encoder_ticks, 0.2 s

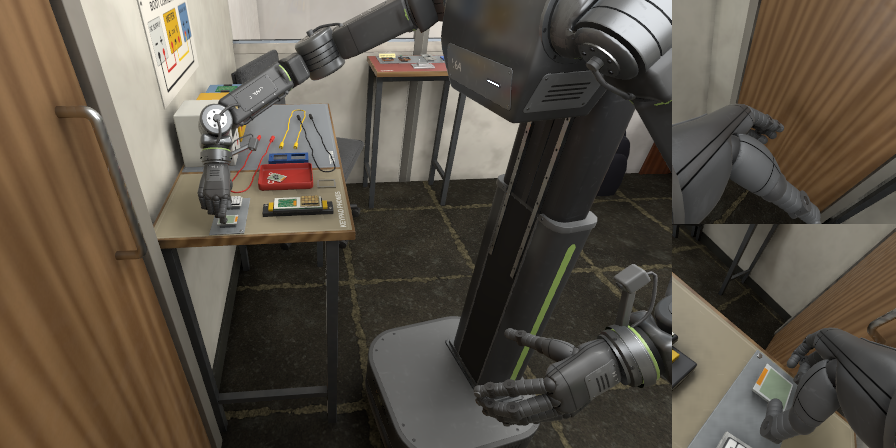R joints 59 31 -80 57 -72 52 109, 573 -152 24, 0 0 -100, 18 98 0, 25, tips 13 13 91, 13 66 91, 5 37 62, -8 33 55, -18 33 50. L joints -48 7 46 121 95 -49 4, 263 374 106, 52 -71 -48, -78 -62 7, 81, tips 13 10 103, 18 -89 104, 3 -90 105, -11 -90 102, -24 -88 86. Torso joints 805. Base. Camera 531 603 517, -21 -79 -58, -97 26 1
2723,2405,1136,2695,1233,2644,3283,25,13,13,91,13,66,91,5,37,62,-8,33,55,-18,33,50,1498,2132,2567,3420,3134,1494,2092,81,13,10,103,18,-89,104,3,-90,105,-11,-90,102,-24,-88,86,805,0,0,2048

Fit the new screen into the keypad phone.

2711,2391,1139,2668,1237,2639,3262,25,13,13,91,13,66,91,5,37,62,-8,33,55,-17,33,50,1498,2132,2567,3419,3135,1494,2092,81,13,10,103,18,-89,104,3,-90,105,-11,-90,102,-24,-88,86,805,0,0,2048
